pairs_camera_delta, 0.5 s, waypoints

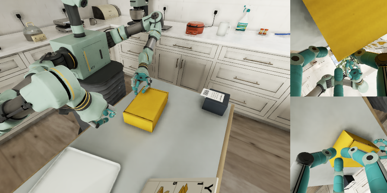R -144 74 498, 20 40 89, 36 -88 32, 10, tips 0 -13 147, 11 6 146, -11 7 146. L -41 -34 751, -17 89 -42, 98 9 -20, 45, tips 0 30 146, 26 -15 147, -26 -15 147. Base. Camera 555, -1 -76 -64

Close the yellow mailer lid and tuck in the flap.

R: position x=+0 y=+1 z=+0 grip=+1 thumb thumb_x=+0 thumb_y=+0 thumb_z=-1 index index_x=+1 index_y=+0 index_z=+0 middle middle_x=-1 middle_y=+0 middle_z=+1 | L: position x=+3 y=-34 z=-12 rotation rx=+0.1 ry=-0.1 rz=+0.0 grip=+1 thumb thumb_x=+0 thumb_y=+0 thumb_z=+0 index index_x=+0 index_y=+1 index_z=+0 middle middle_x=+1 middle_y=+0 middle_z=+0 | base forward=+1 left=+0 turn_left=+0.0
